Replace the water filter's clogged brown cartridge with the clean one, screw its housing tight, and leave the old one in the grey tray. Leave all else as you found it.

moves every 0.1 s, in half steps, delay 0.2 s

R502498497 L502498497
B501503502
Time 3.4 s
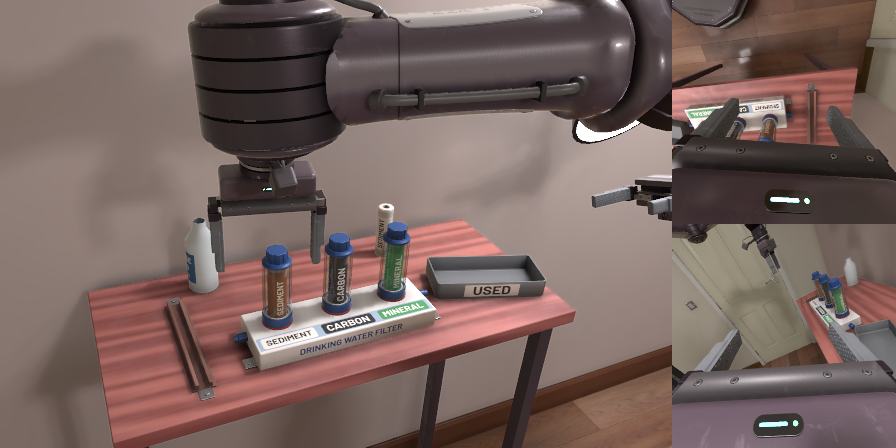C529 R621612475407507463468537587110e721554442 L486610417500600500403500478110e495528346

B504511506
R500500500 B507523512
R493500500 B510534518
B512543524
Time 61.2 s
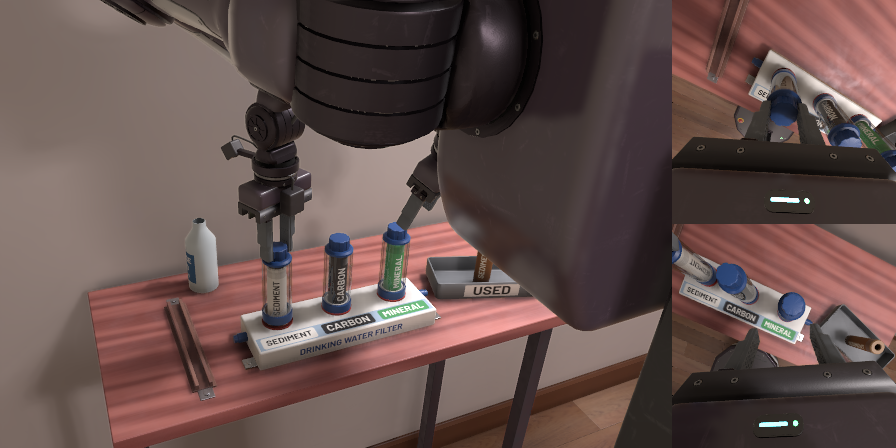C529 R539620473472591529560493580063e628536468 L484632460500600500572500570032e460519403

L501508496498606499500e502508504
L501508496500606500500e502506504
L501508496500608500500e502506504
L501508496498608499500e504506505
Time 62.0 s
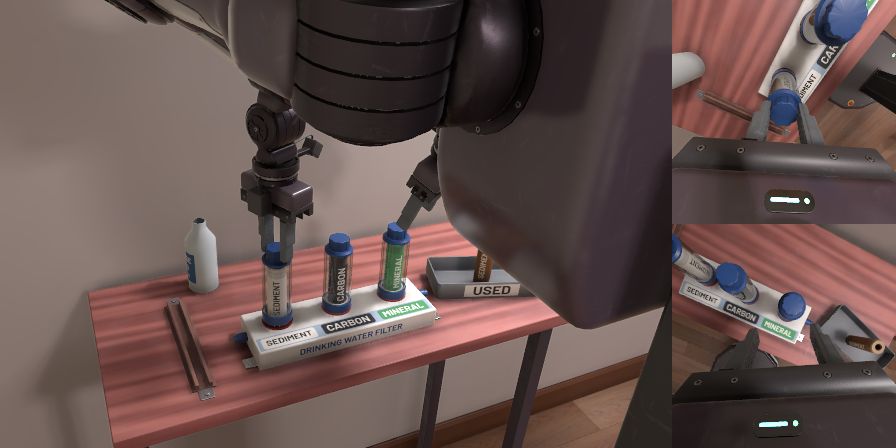C529 R539620472472591529560493580063e628537468 L484632460500600500569500428032e460519403

L500504497500606500500
L500502497500602500500
L500502497500586500500
L500502497500562500512
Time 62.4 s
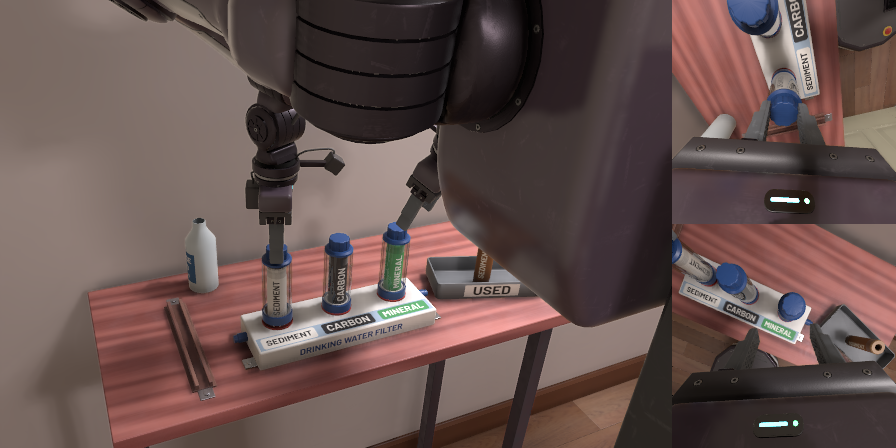C529 R539620472472592529560493580063e628537468 L484632459500600500497500400032e461518404

L500500497500534500500
L500500497500512500500
hold
hold
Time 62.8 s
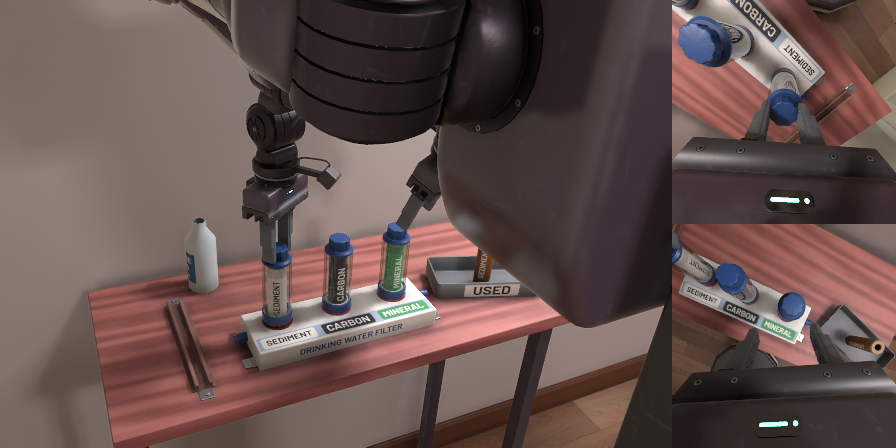C529 R539620473472591529560493580063e628536468 L484632459500600500451500413032e463514405

hold
L501498496500494500500
L500498497500468500500
L500500497500438500500
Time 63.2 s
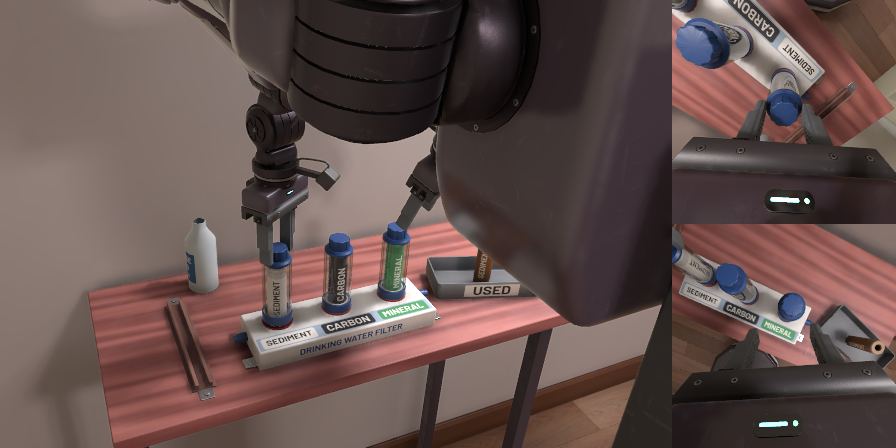C529 R538620473472591529560493580063e629536468 L484633459500600500450500413044e463514405

L500500497500414500500
L500498497500400500500
L501498496500396500500
L502500497500396500500
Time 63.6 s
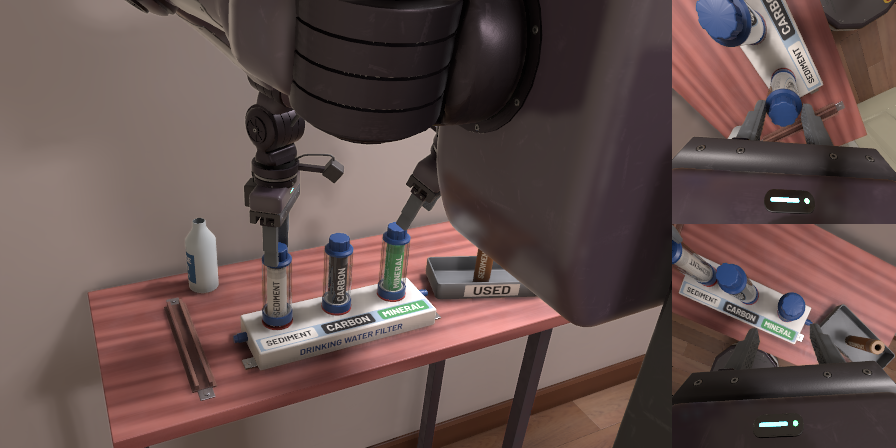C529 R539620473472591529560493580063e629536468 L484633459500600500490500401044e461518404

L501500498500394500500
L501498498500394500500
L500498497499394502500
L500500497499394502500
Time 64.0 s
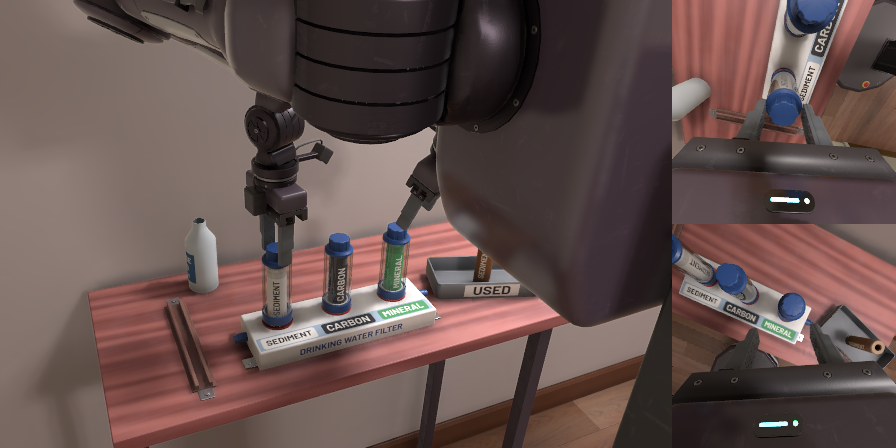C529 R538620473472591529560493580063e629536468 L484633459500600500564500423044e458524401

L502500497500394500500
L502498497500394500500
L500498497500396500500
L501498498500396500500
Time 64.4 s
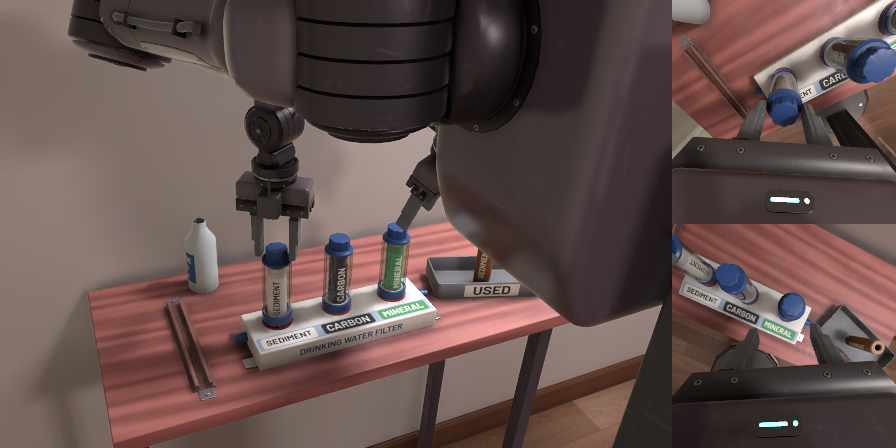C529 R538620473472591529560493580063e629536468 L484633459500600500600500493044e456531399

L501500498500394500500
L500500497500394500500e503522500
L500498497500394500500
L502498497499394502500
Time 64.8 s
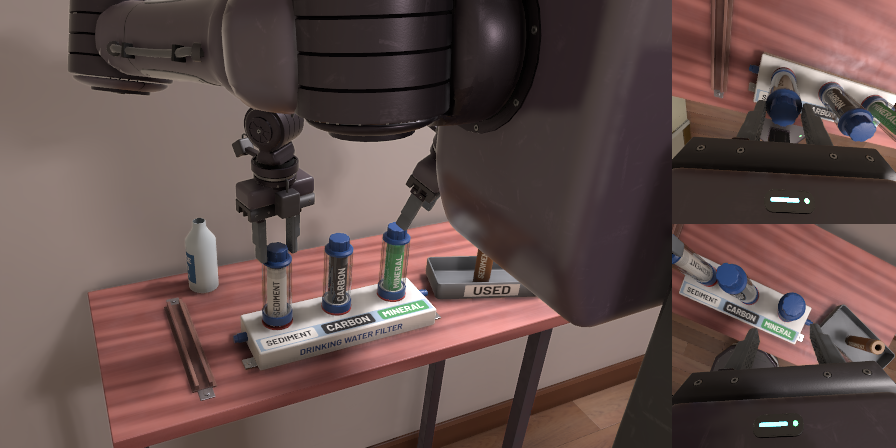C529 R538620473472591529560493580063e629536468 L484633459501600500575500566044e455537397

L502498497499394502500e506508505
L502500497500396500500e504500505
L500498500502394501500
L500498497500394500500e503504502
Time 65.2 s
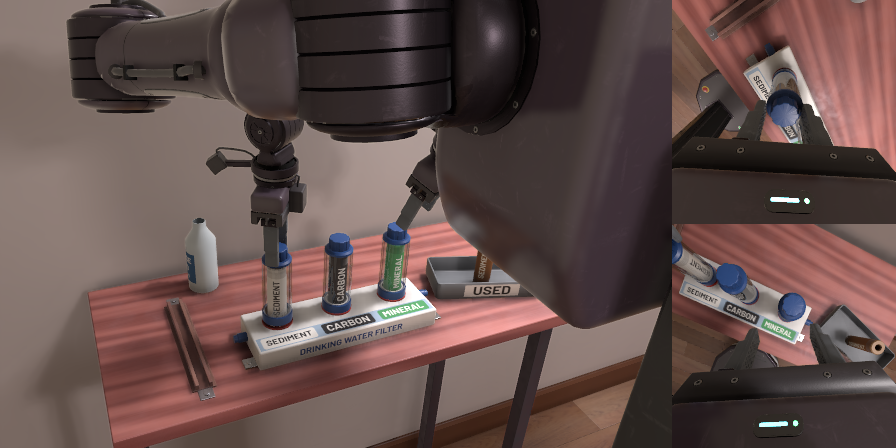C529 R538620473472591529560493580063e629537468 L484633459500600500504500600044e455540396

L501498498500396500500e505496506
L501498498500394500500e506494509
L502498497500394500500e505500506
L502498497500394500500e505500506
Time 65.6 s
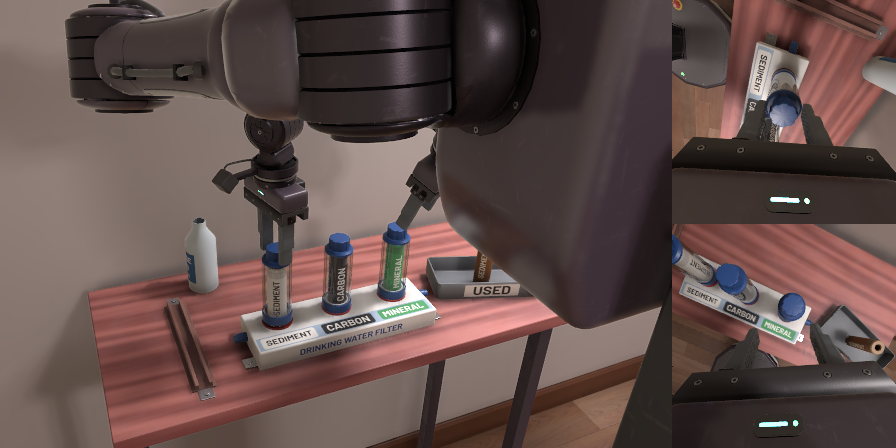C529 R538620473472591529560493580063e629537468 L484633459500600500432500573044e455540396

L501500496500394500500e505502506
L500498497500394500500e504496505
L500498497500394500500
L501498498500398500500
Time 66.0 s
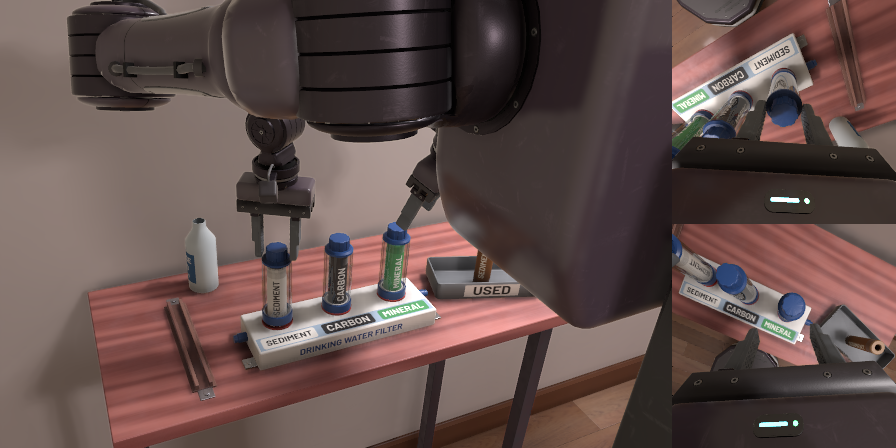C529 R539620473472591529560493580063e629537468 L484633459500600500400499502044e455540396

L502500497500416500500
L500500497500438500500
L500498497500466500500
hold
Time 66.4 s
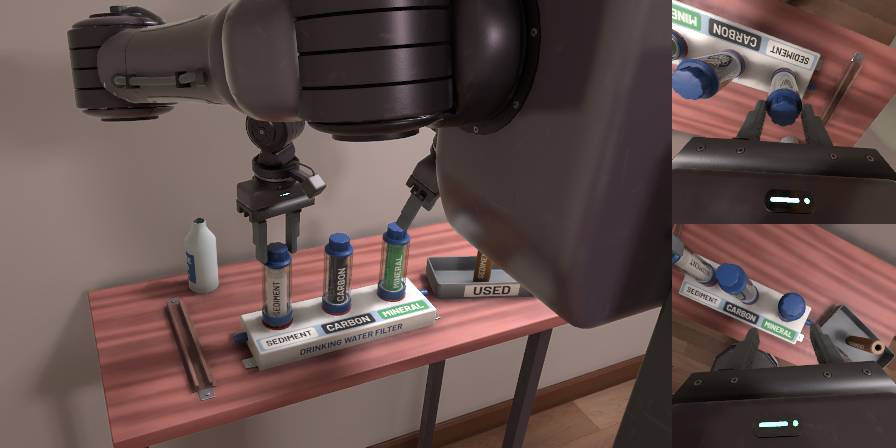C529 R538620473472591529560493580063e629537468 L484633459499600500425499434044e455542395

hold
L501498498500500500460
L501498498500500500460
L502498497500500500460
hold
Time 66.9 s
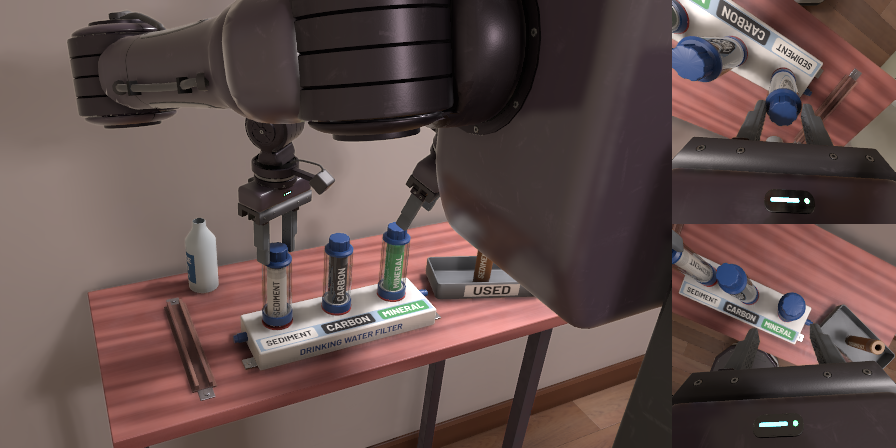C529 R538620473472591529560493580063e629537468 L484633459499600500436499423044e456543395

L501500498500500500465
hold
hold
hold
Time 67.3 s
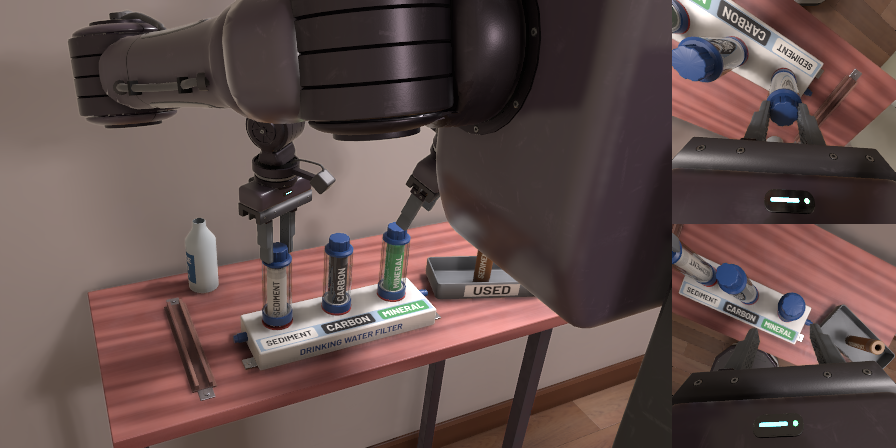C529 R539620473472591529560493580063e629537468 L484633459500600500436499423033e456543395

hold
hold
L500500497500532500500e501488506
L500500497500566500500
L500500497500588500500
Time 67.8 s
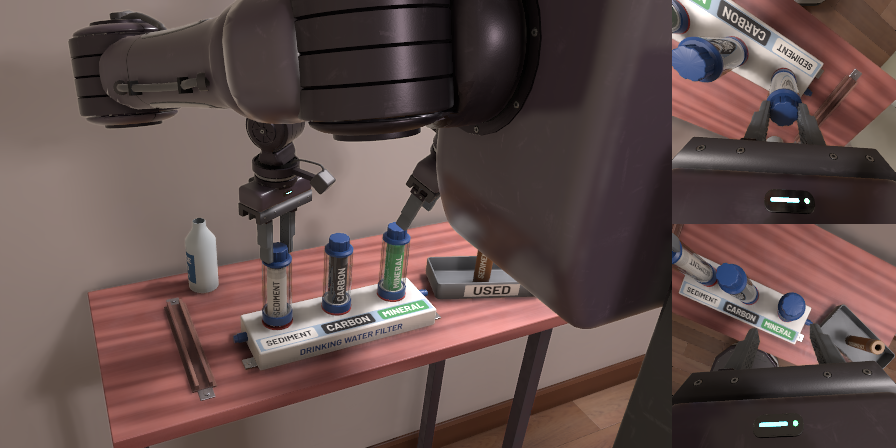C529 R538620473472591529560493580063e629537468 L484633459500600500433499425033e456543395

L500500497501600498500
L500500497501606498500e501476508
L500500497501606498500
L500500497501606498500
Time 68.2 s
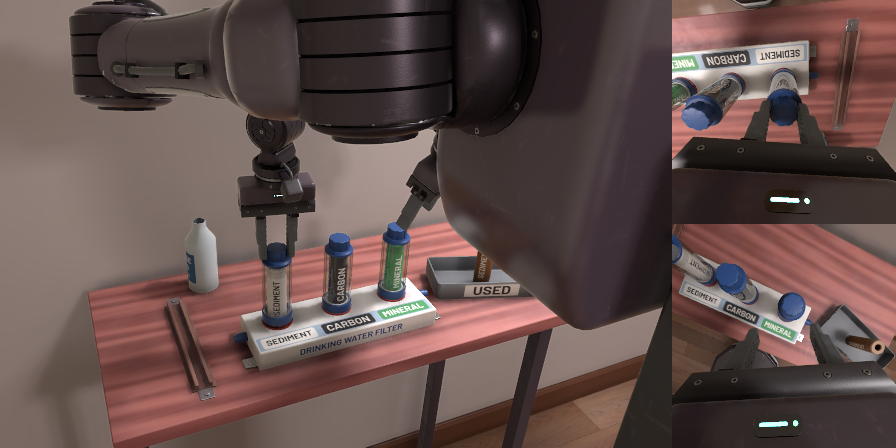C529 R539620473472591529560493580063e629537468 L484633459499600500401499485033e455540396

L500500497501604498500
L500500497501606498500
L500500497500606500500e508474513
L500500497500606500500
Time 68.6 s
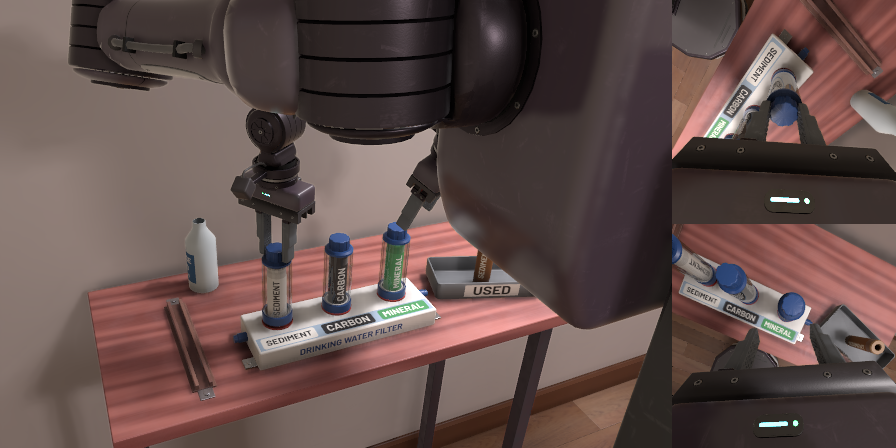C529 R539620473472591529560493580063e629537468 L484633459499600500420499560033e455535398

L500500497498606499500
L500500497498606499500
L501500496498606499500e514472515
L501500496498604499500
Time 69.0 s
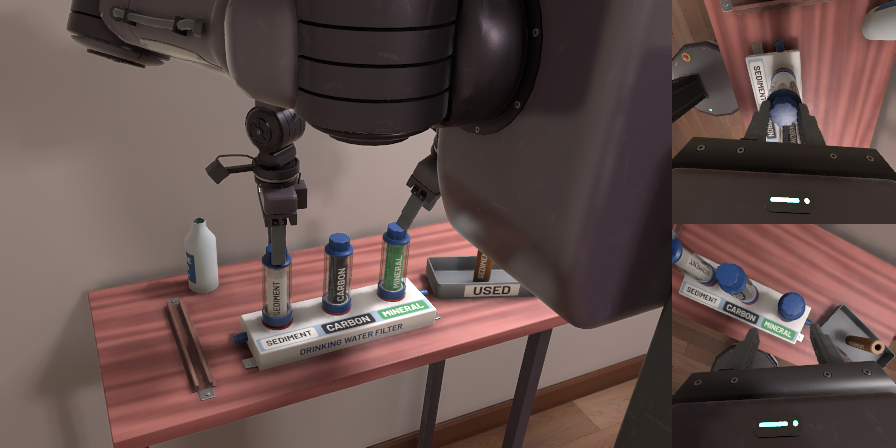C529 R539620473472591529560493580063e628537468 L484633460500600501488499599033e456529399

L501500496498604499500
L501500496498606499500
L501500496498606499500
L501500496500606500500
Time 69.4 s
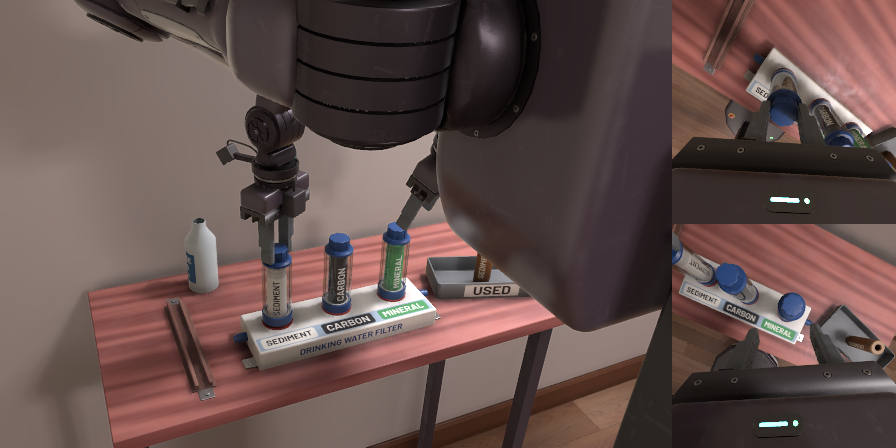C529 R539620473472591529560493580063e628537468 L484633460500600501562499578033e458523401

L500500497500606500500e507496507
L500500497500606500500e502506504
L500500497500604500500e504506505
L500500497500606500500e508508506
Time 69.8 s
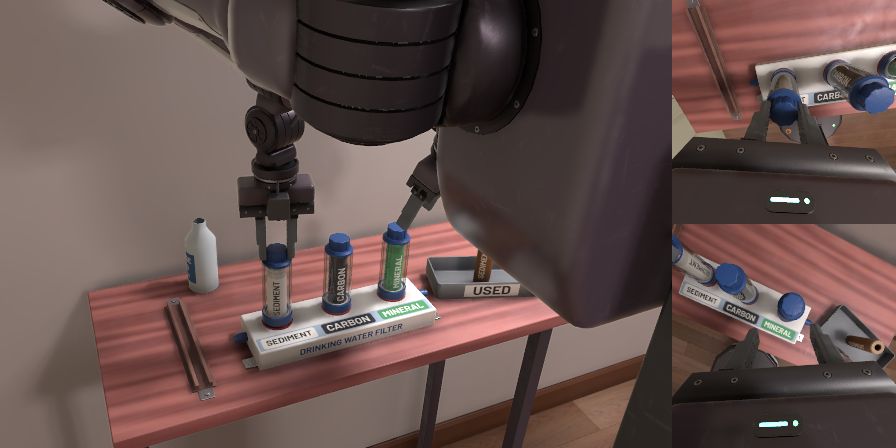C529 R539620473472591529560493580063e629537468 L484633459500600500600500509033e460519403

L500500497500606500500e508508506
L500500497500606500500e502504504
L500500497500606500500e504500505
L500500497500606500500e504502505
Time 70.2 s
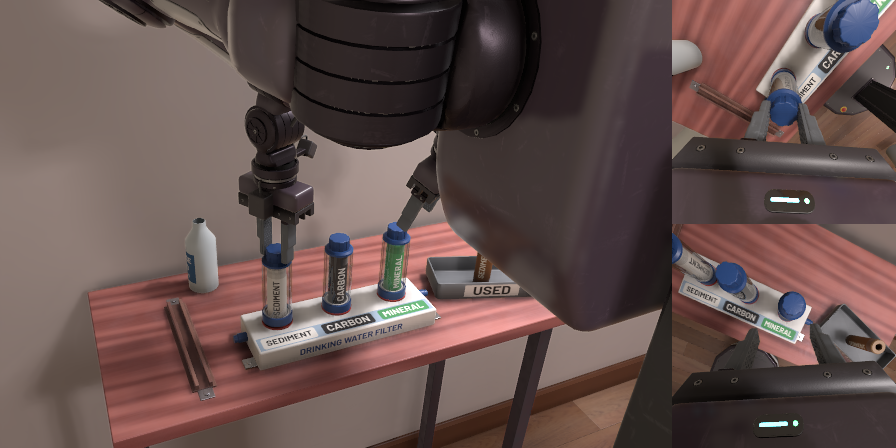C529 R539620473472591529560493580063e629537468 L484633459500600500576500435033e460520403

L500500497500606500500e506506505
L500500497500606500500
L500500497500602500500
L500500497500584500500
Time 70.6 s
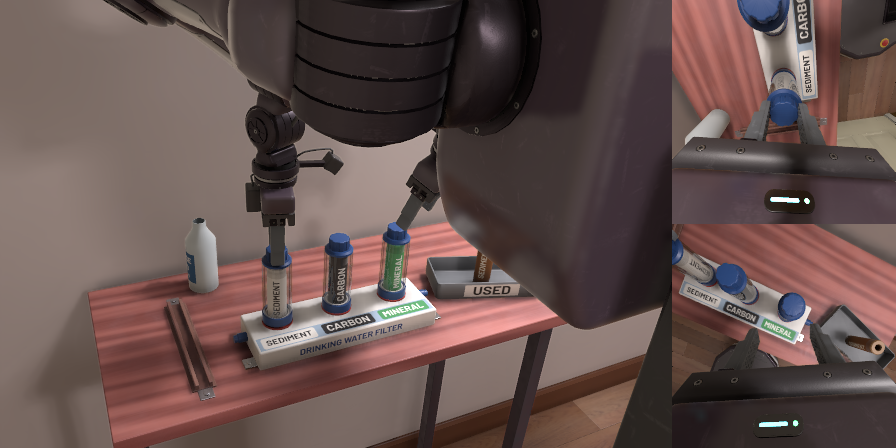C529 R539620472472591529560493580063e629537468 L484633459500600500506500400033e460520403

L500500497500562500512
L500500497500534500500
L500500497500512500500
hold
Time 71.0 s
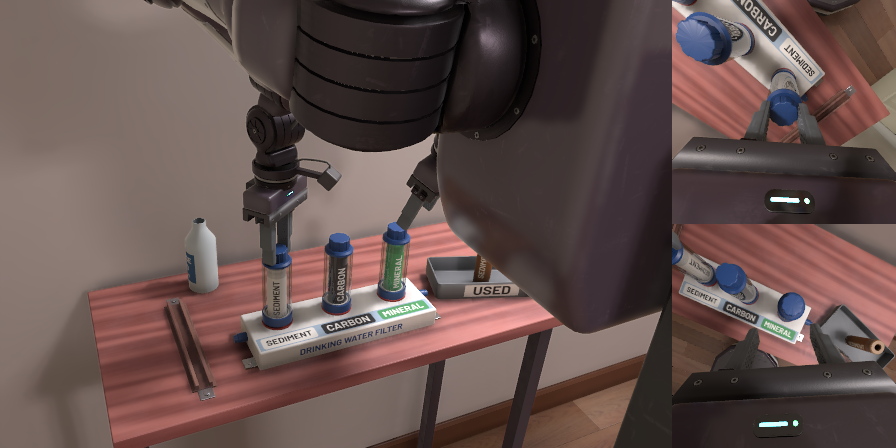C529 R539620473472591529560493580063e629537468 L484633459500600500452500412033e463515405

hold
hold
L502498497500494500500
L502498497500468500500
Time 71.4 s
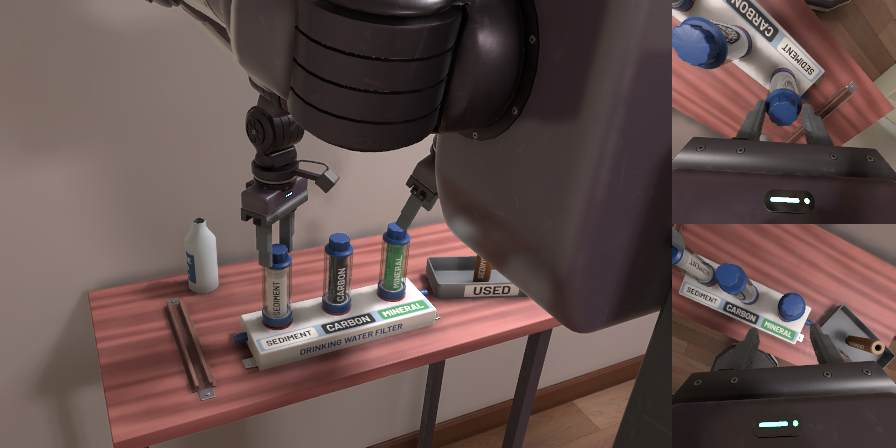C529 R538620473472592529560493580063e629537468 L484634459500600499450499413045e463515405

L501498498500438500500
L500498497502414501500
L500500497500400500500
L500498497500394500500
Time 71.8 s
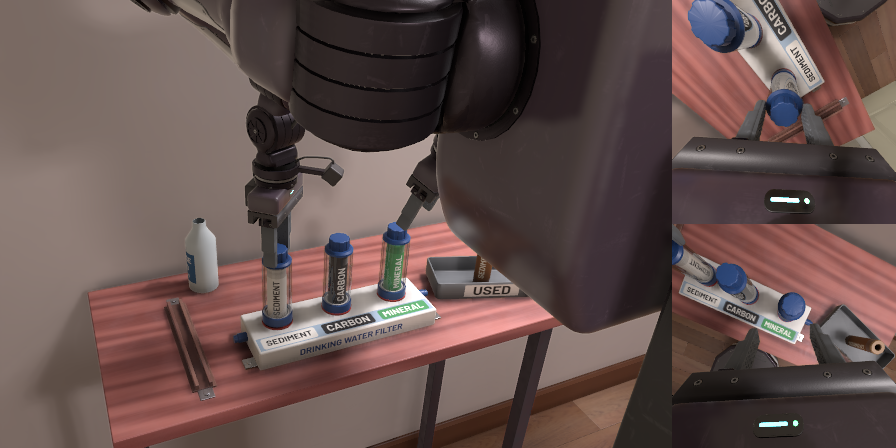C529 R539620473472591529560493580063e629537468 L484633460500600499480499402045e462517405

L500498497500394500500
L501498496500394500500
L501500496500394500500
L501500498500396500500
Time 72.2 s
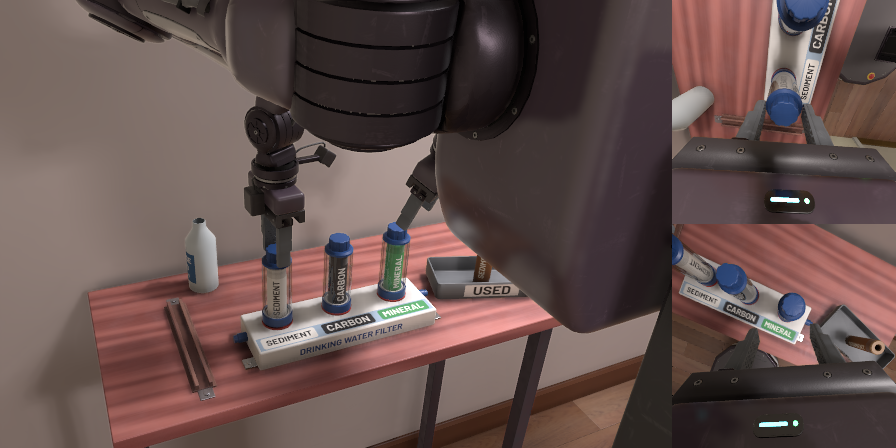C529 R538620473472591529560493580063e629537468 L484633459500600500556499417045e459523402

L501498498500396500500
L501498498499394502500
L500500497499394502500
L502500497500394500500e501520496
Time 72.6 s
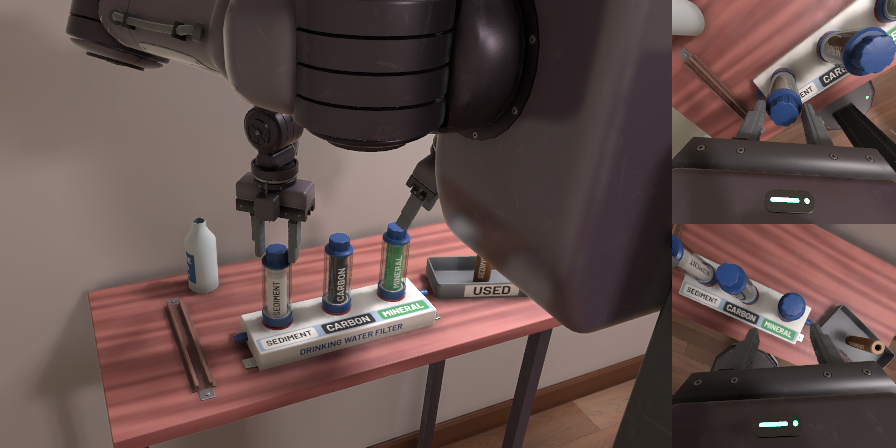C529 R538620473472591529560493580063e629537468 L484633459501600500598499482045e456530399

L502498497500394500500
L500498497500396500500
L500500497500396500500
L501498498500394500500
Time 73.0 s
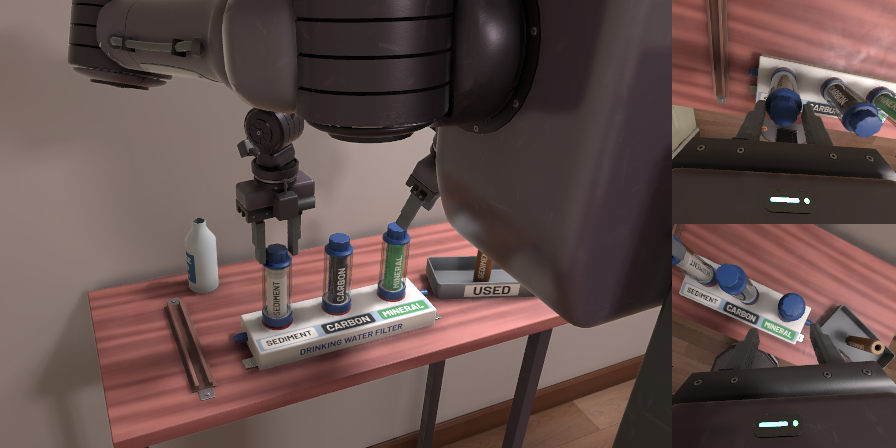C529 R538620473472592529560493580063e629536468 L484633459501600500581500559045e456535398

L501498498499394502500
L501498498499394502500
L502500497500394500500e503504502
L501500496500394500500
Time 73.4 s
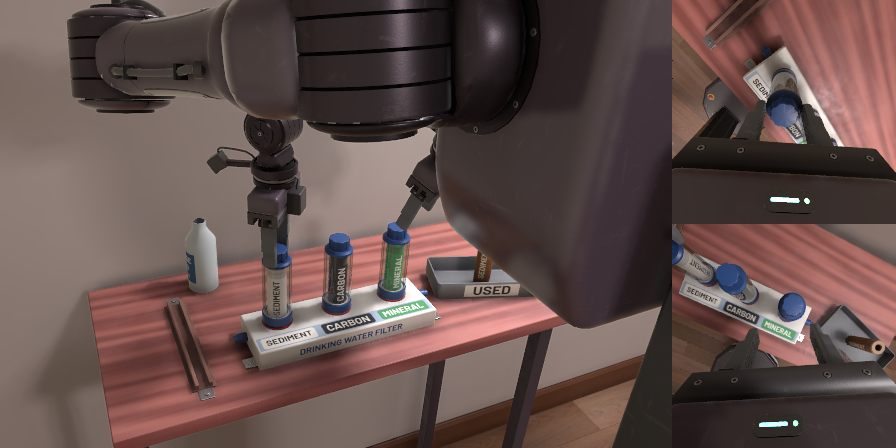C529 R538620473472591529560493580063e629537468 L484633459500600500515500599045e455540396

L500496500500394500500e506496509
L501500498500394500500
L501498498500396500500e504494508
L501500496500394500500
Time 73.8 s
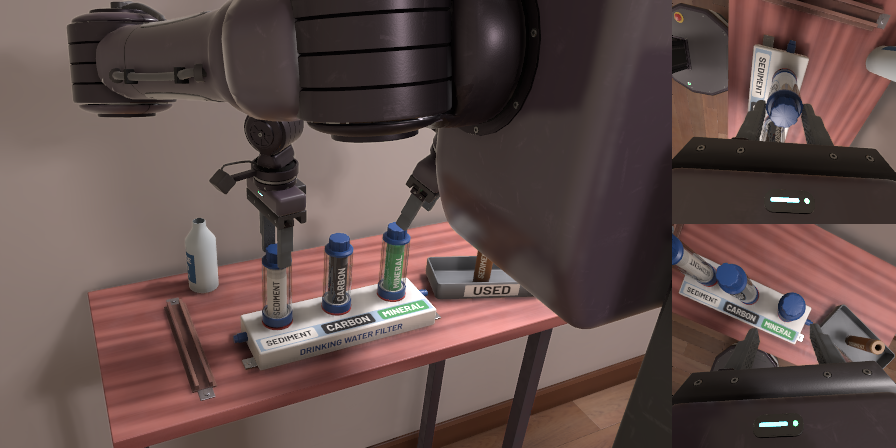C529 R538620472472591529560493580063e629537468 L484633460500600500439500579045e455541395

L501496498500394500500e505500506
L501498496500394500500e505500506
L501498498500396500500e506494509
L502500497500394500500
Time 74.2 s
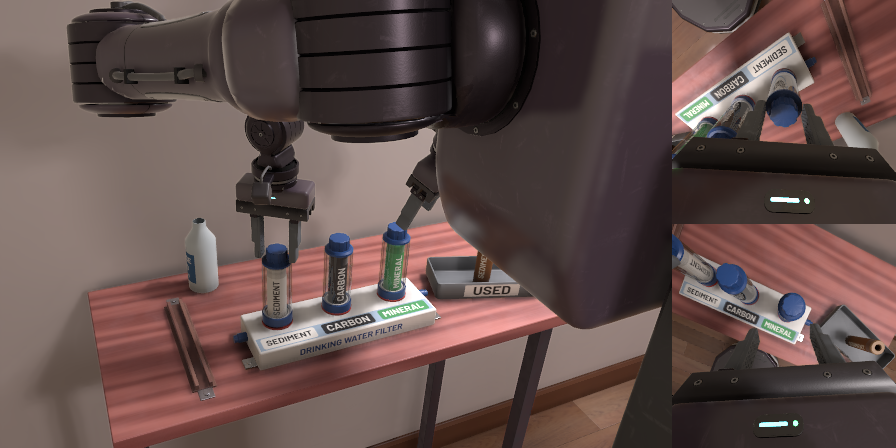C529 R538620473472591529560493580063e629537468 L484633459500600500401500511045e455541395

L501498498500396500500e504510501
L500498497500416500500
L500498497500438500500
L501500496500466500500
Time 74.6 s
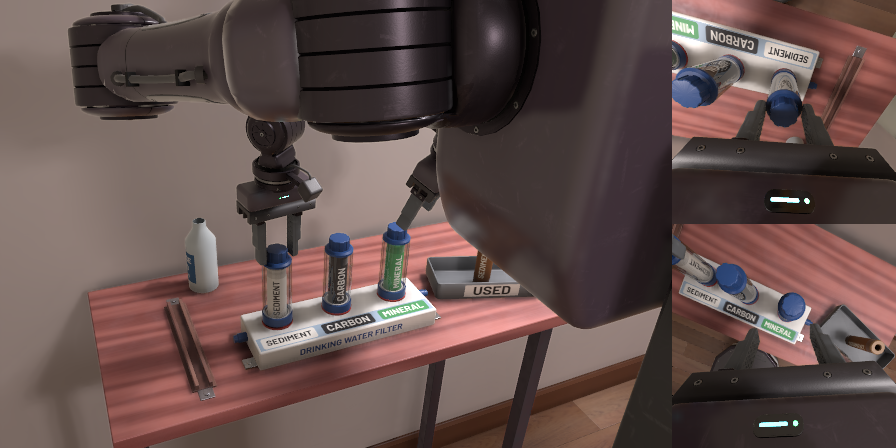C529 R538620473472591529560493580063e629537468 L484634459500600500421500439045e455542395

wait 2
L501498498500500500460
L501498498500500500460
L501498498500500500460
hold
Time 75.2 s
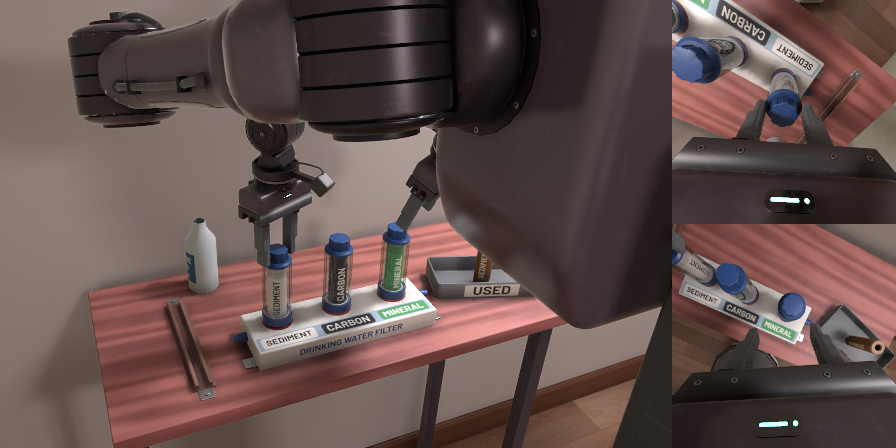C529 R538620473472591529560493580063e629537468 L484634459500600500436500423045e456543395

hold
L501498496500500500466
hold
hold
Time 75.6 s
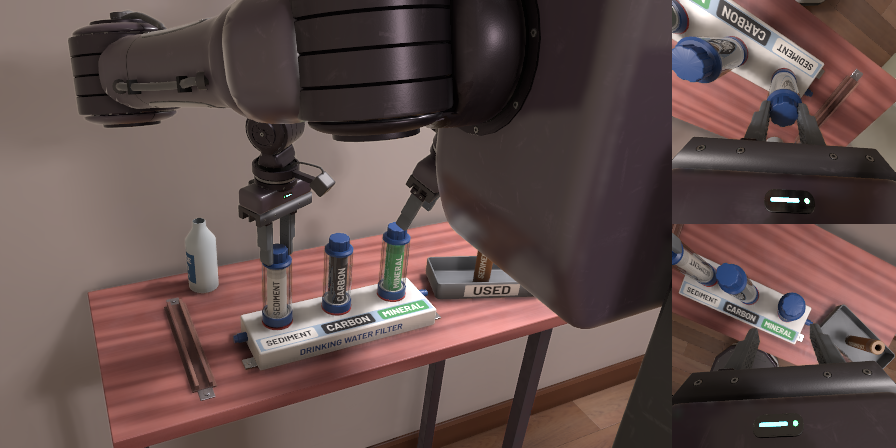C529 R538620473472591529560493580063e629537468 L484634459500600500436500423032e456543395

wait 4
L500498497500534500500
L500498497500568500500
L500498497500590500500
L500498497500602500500e503476512
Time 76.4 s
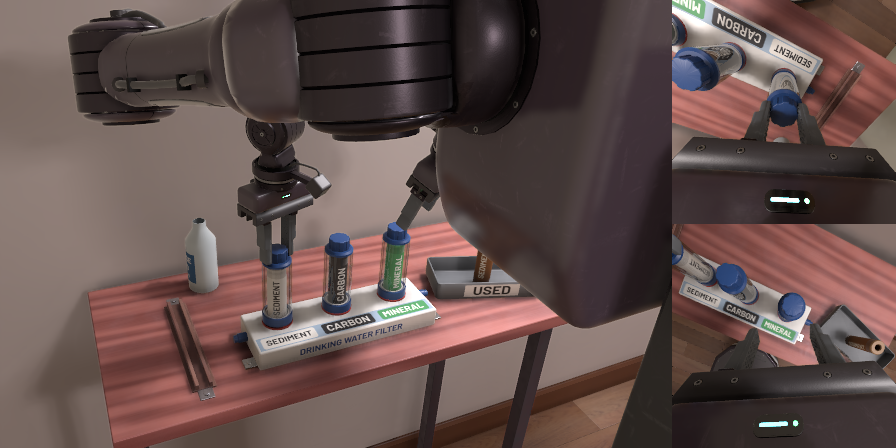C529 R539620473472591529560493580063e629537468 L484634460500600500423500436032e456543395

L500498497500608500500
L500498497500608500500
L500498497500610500500e505476511
L500498497500610500500
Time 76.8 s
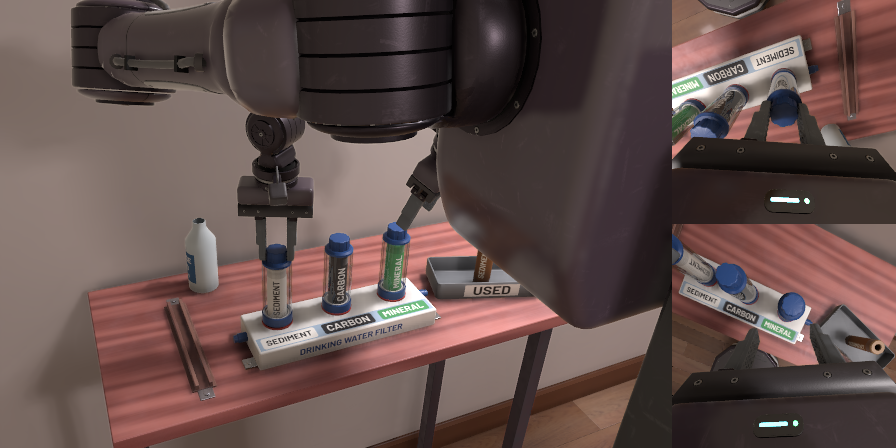C529 R539620473472591529560493580063e629537468 L484634460500600500400500507032e455538397

L500498497500608500500
L500498497500608500500e508476513
L500498497500610500500
L500498497500608500500
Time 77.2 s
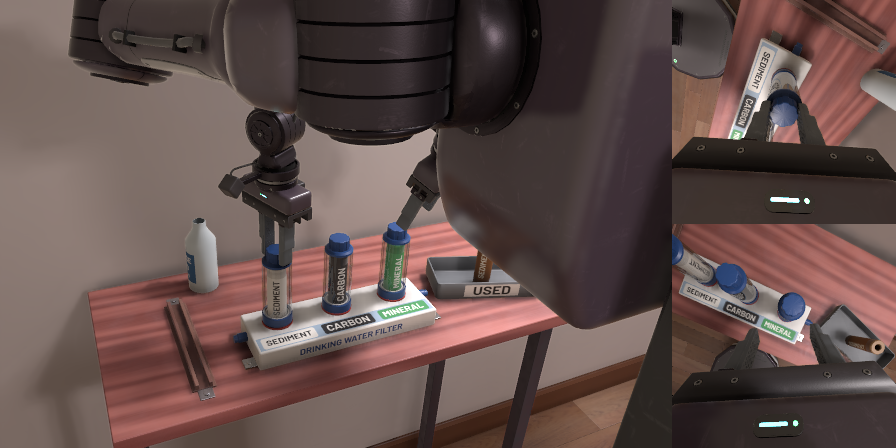C529 R539620473472591529560493580063e629537468 L484634460500600500437500578032e456534398

L500498497500608500500e513472517
L500498497500608500500
L500498497500610500500
L500498497500610500500
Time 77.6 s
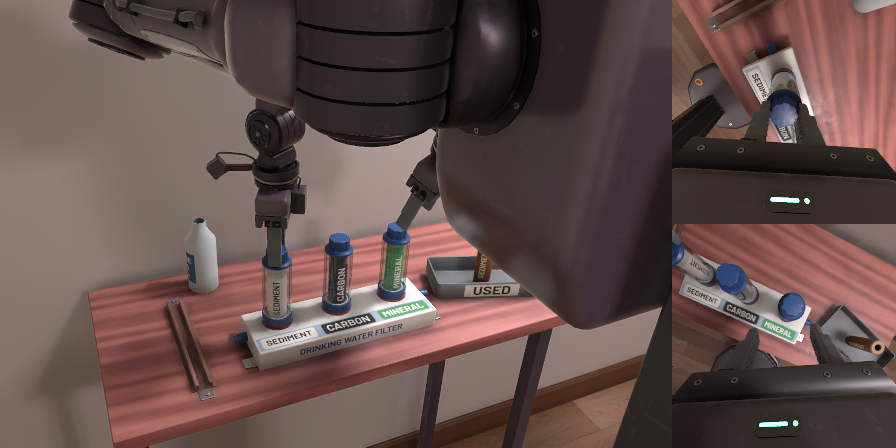C529 R539620473472591529560493580063e629537468 L484634459500600500515500599032e457527400

L500498497500608500500e520472517
L500498497500608500500e513482512
L500498497500610500500e507492507
L500498497500610500500e505498506
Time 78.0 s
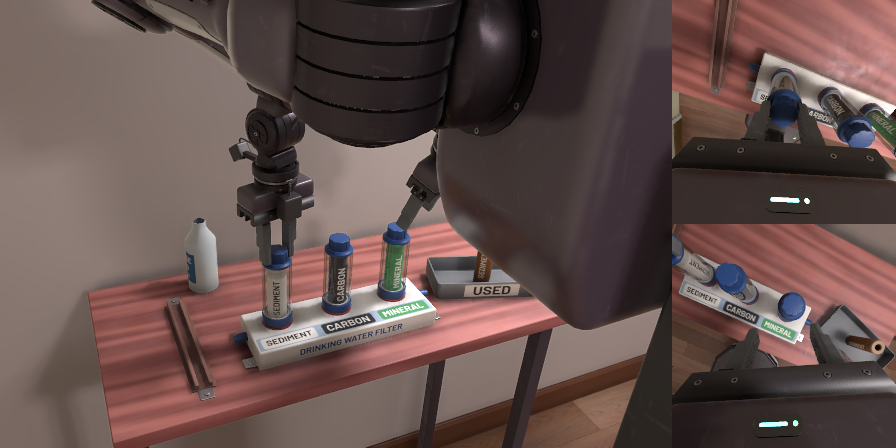C529 R539620472472591529560493580063e629537468 L484634459500600500583500556032e460521403

L500498497500608500500e505508504
L500498497500606500500e503510502
L500498497500596500500
L500498497500584500500e504498505
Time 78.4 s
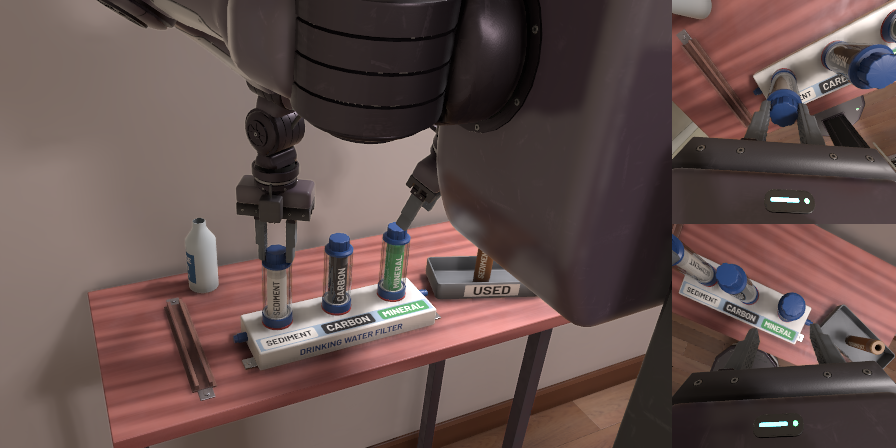C529 R539620472472592529560493580063e628536468 L484634459500600500598500478032e460520403

L500498497500568500500e503510502
L500498497500556500500
L500498497500546500500
L500498497500540500500e508502506
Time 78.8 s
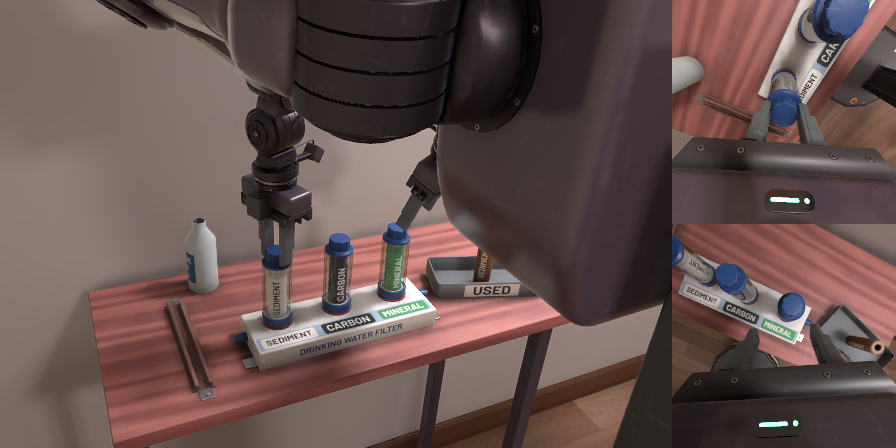C529 R539620473472591529560493580063e629536468 L484634459500600500570500429032e460520403

L500498497500532500500
hold
hold
hold
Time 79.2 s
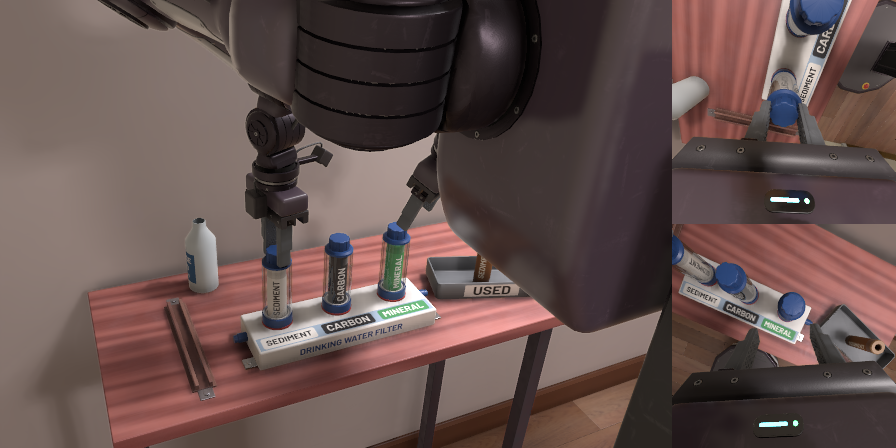C529 R539620473472591529560493580063e629537468 L484634459500600500557500418032e460521403

L501498496500512500520
hold
hold
hold
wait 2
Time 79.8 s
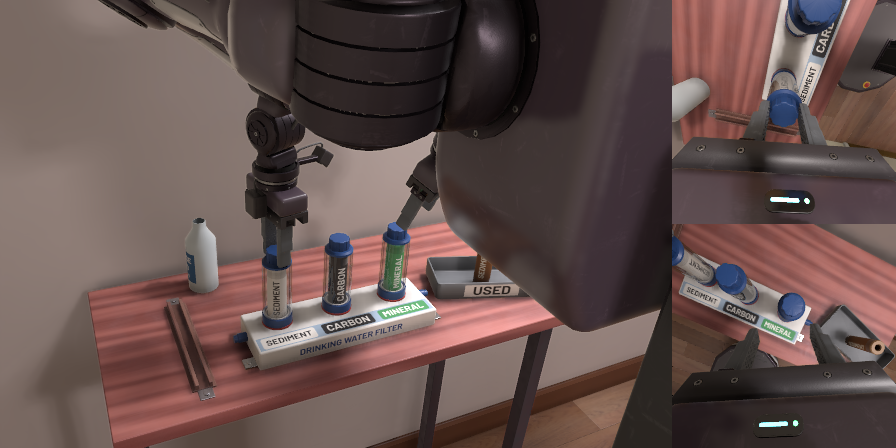C529 R538620473472591529560493580063e629537468 L484634459500600500556500417042e460520403

L501496498
L501480498
L501462498500500500500
L501440496503498500500
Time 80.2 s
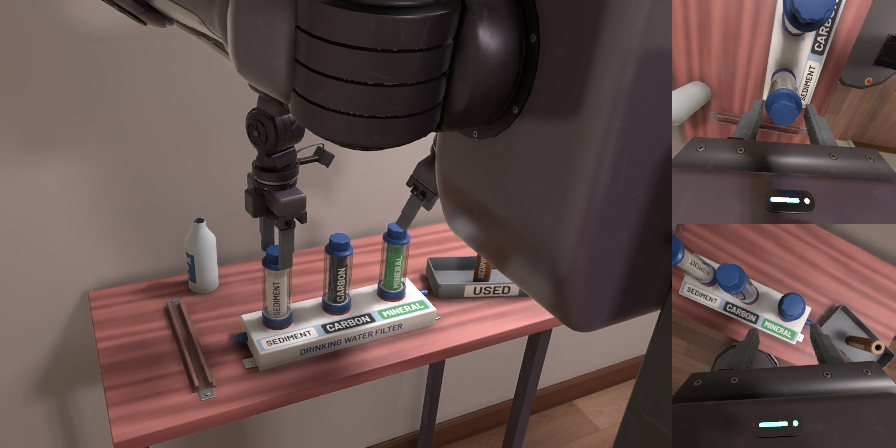C529 R538620473472591529560493580063e629537468 L484634459500600500553500415052e460520403

L501428488504494501503
L504434481509486501500
L507450473513480502505
L506466467516476502500
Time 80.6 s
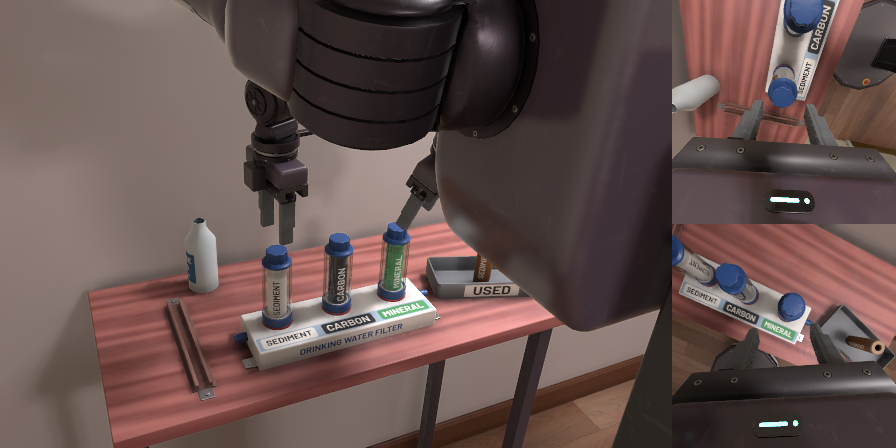C529 R538620473472591529560493580063e629537468 L484620458499600503555502417052e458513400

L507476466519474501500
L509484464519474501500
L510488465520474500504
L509494467520474500500
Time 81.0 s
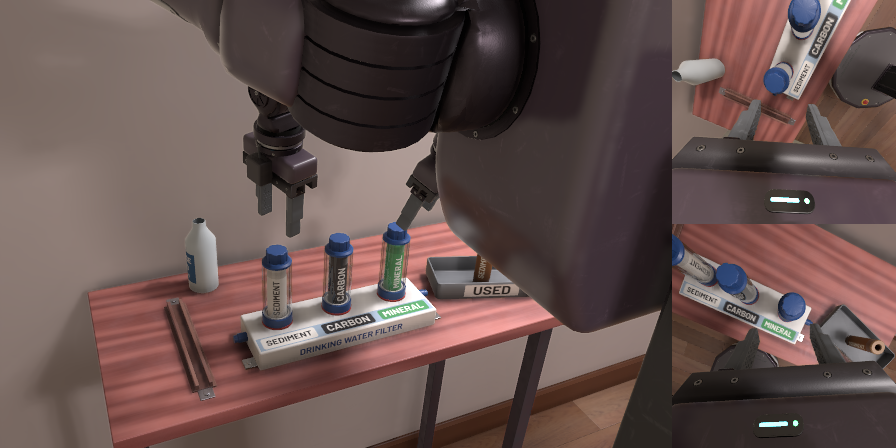C529 R538620473472591529560493580063e629537468 L486614452496599515570513429057e450509390

L508496469518476498500
L506498475514482498500
L506500482511488498500
L504500491
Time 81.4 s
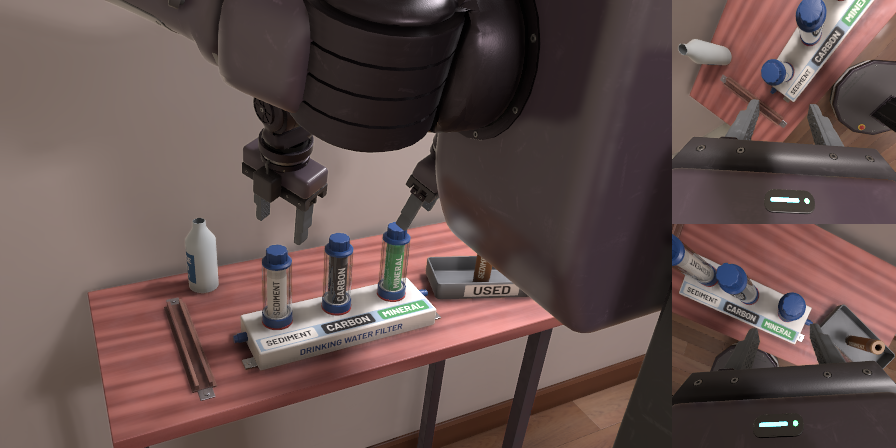C529 R538620472472591529560493580063e629537468 L488612445493596528581522446061e445510381

L502498497500498500500
hold
hold
hold
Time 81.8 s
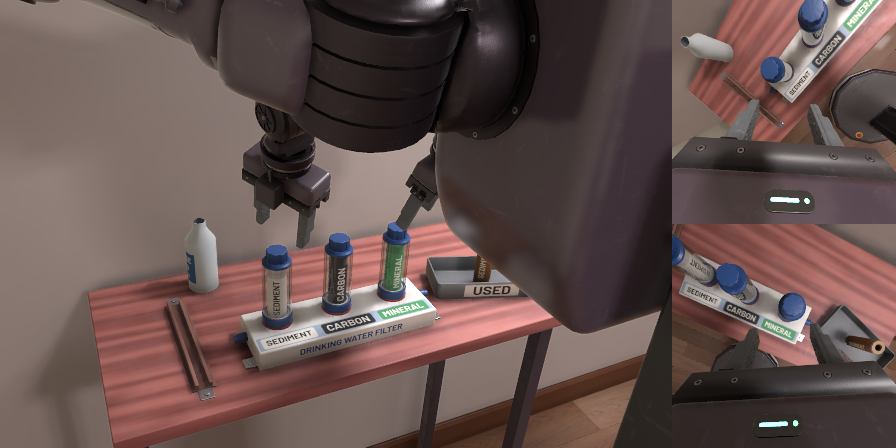C529 R538620472472591529560493580063e629537468 L488612444493595531584523450061e444511379

hold
hold
hold
hold
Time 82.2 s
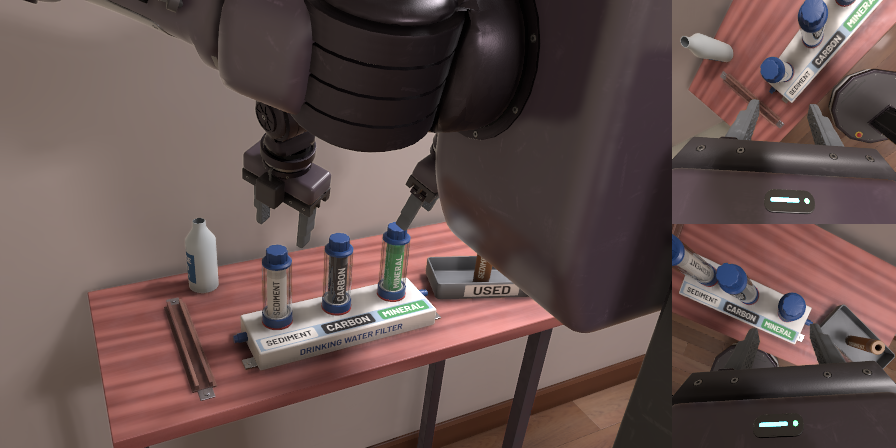C529 R538620472472591529560493580063e629537468 L488612444493595531584523450061e444511379

hold
hold
hold
hold
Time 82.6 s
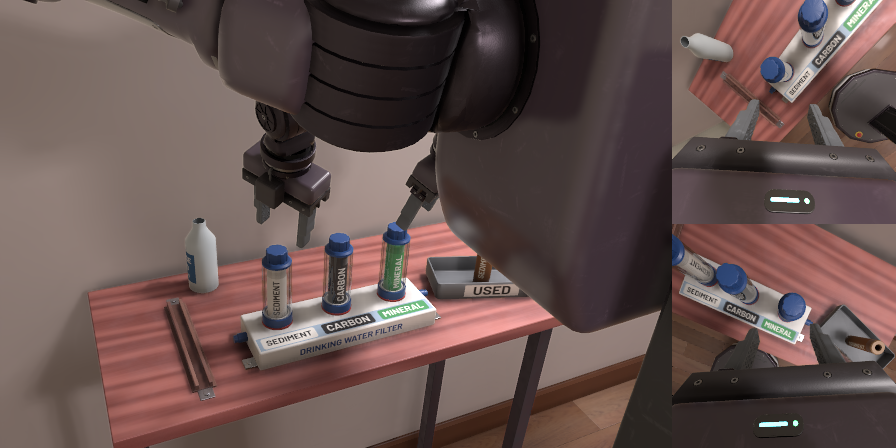C529 R538620473472591529560493580063e629537468 L488612444493595531584523450061e444511379

done
